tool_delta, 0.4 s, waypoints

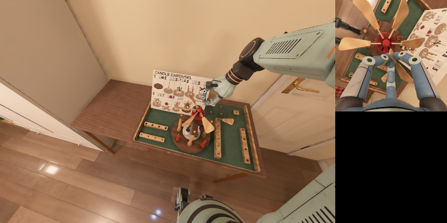R 192 410 359, -34 94 6, 21 2 98, 1, tips 0 -7 146, 10 7 146, -6 3 145. Base. Camera 743, 0 80 59, 100 0 0

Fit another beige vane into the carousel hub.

R497499519501502495499t500506497i490493495m507496496 B500500500
